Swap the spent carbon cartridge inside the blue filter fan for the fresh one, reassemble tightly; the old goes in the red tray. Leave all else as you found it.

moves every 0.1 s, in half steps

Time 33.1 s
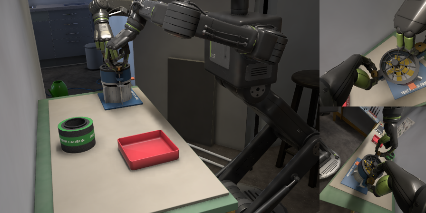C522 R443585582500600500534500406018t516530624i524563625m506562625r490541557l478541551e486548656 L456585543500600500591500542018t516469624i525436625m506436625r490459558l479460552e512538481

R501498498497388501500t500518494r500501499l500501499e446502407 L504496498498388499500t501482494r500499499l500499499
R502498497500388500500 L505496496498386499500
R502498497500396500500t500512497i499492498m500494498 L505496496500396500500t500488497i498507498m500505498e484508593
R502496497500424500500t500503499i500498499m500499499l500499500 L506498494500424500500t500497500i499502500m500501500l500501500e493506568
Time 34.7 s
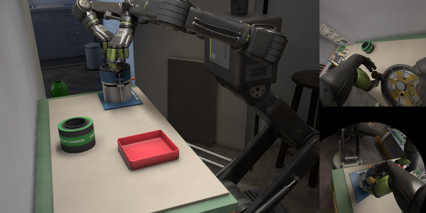C522 R443585582500600500581500442031t515524625i523570626m507569625r490540564l479539559e476549636 L456585543500600500551500586030t516476624i524431626m506431625r491459561l479461556e508535501

R503496502502606501500r500500502e542498594 L505496499500606500500t499501500r499500504
R504494500499612502500 L504496500500610500500l500500502
R503496499499612502500 L504498500502612501500r500500502e523516402
R503498499500612500500 L503498499502612501500r500500502l500500501
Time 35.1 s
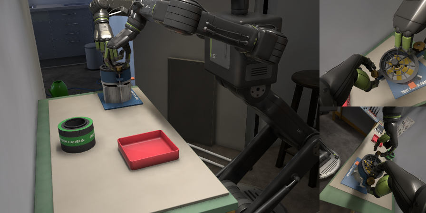C522 R443585582500600501513501401031t515524625i523570626m506569625r491540566l479539559e486548656 L457585544500600500598500521031t515476624i524430626m506431625r490460565l479462558e512536481

R503496499500606500500e553482559 L501498498502606501500l500500501
R503496499499598502500 L499498497501596503500
R503496499499592502500e535474528 L501498498501590503500l500499501
R503498499500590500500 L501498498500588500500
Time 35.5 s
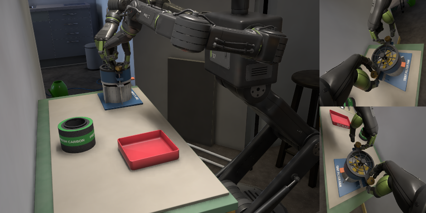C522 R443585582500600500445500417031t515524625i523570626m506569625r491540566l479539559e495544666 L457585544500600499588500452031t515476624i524430626m506431625r490460566l478461559e516545467

R503496499500590500500 L499498497500588500500
R503498499500592500500 L499498497502590501500
R501496498502592501500 L501498498502592501500
R501496498502596501500 L503500499499596502500
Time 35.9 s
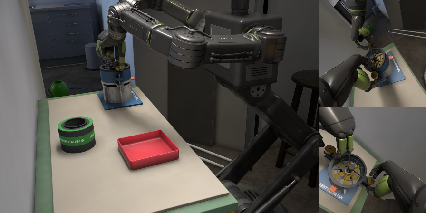C522 R443585582500600500405500469031t515524625i523570626m506569625r491540566l479539559e496537663 L456585544501600500539500408031t515476624i524430626m506431625r490460566l478461560e513555467

R503498499502604501500e470446429 L503500499499602502500
R504496498502600501500t500506500i500494500m500496501 L503500499499598502500t500495500i500505500m500505500
R504494498502574501500 L504498500501574503500
R504498498500538500500t500506500i500494500m500495500 L504498500502538501500i500506500m500506500
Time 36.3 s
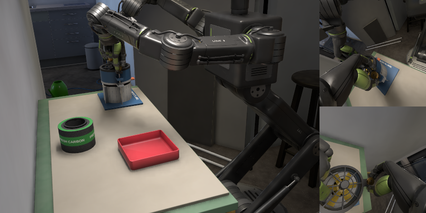C522 R443584582500600500404500529023t515528625i523565626m506566626r491540566l479539559e490528649 L457585544500600500479500402024t515474624i524435626m506435626r490460566l478461560e507559480

R503498499500500500500t500503499i500499499m500499499 L503496499500498500500i500501499m500501499
R503498499500462500500t501509497i500496498m500497498r500501498l500500499 L501498498497460501500t500492498i499503499m500502498r500500498l501500499
R503498499498422499500t502514496i499494498m500495498r500500497l500500497e525534564 L501498498497424501500t501484495i499505498m499506497r500500497l501500497
R501498498498400499500t501517495i499493498m499494498 L504498498500402500500t502480494i499508498m499509497r500500497
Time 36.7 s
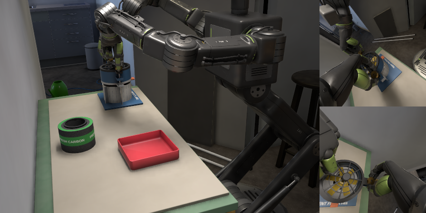C522 R443585582500600500400500493019t516530624i524564625m506564625r491540564l479539557e492531655 L456585544500600499516499401019t515471624i523437625m506436624r490460564l479461557e509559474

R500498500500400500500t501518494i499492498m499493497r500500497l501500497 L503496499502400501500t502487496i499505498m500507497r500500497l501500497e537466438
R500498500500404500500t501519493i499491497m500492496r500500497 L503496499502404501500t502486496i499507498m500509497r500500497
R501498498497408501500m500493497l501501498 L504496498503408499500t503484495i499508498r500500497l500500498
R501496498497410501500r499500497l500500498 L504496498501410498500t503482494i499509497m499511496r500500497l500500498
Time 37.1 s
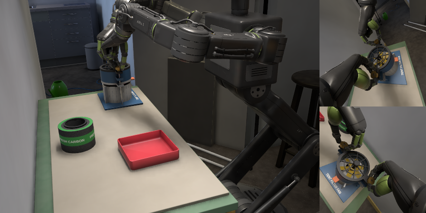C522 R443585582500600500429500430018t516531624i524564625m506563624r491540560l479540555e496542666 L456585544500600500576500435019t514470624i523437625m506436625r490460560l479461555e516551465

R501496498498408499500l500500498 L504496498501408498500i499509497l500500498e499458518
R502496497498406499500 L504496498500408500500r500499497l500499498
R502498497498406499500t500518494i498490497r500501498l500501498 L505496496500406500500t503483495l500499498
R502498497498398499500 L505496496499398497500
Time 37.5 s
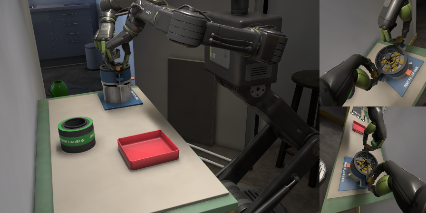C522 R443585583500600500490500401018t516531624i524564625m506563624r490540558l479540552e492547664 L456585544499600501600501498018t516469623i524437625m506436625r490459557l479460552e514542471

R502496497498392499500 L505496496499390497500
R502496497498388499500r500501499l500501499e443504420 L505496496498388499500t501484495i498511497r500499499l500499499e475470601
R503498495498386499500 L505498496497386498500
R503498495500386500500 L506498494498384496500
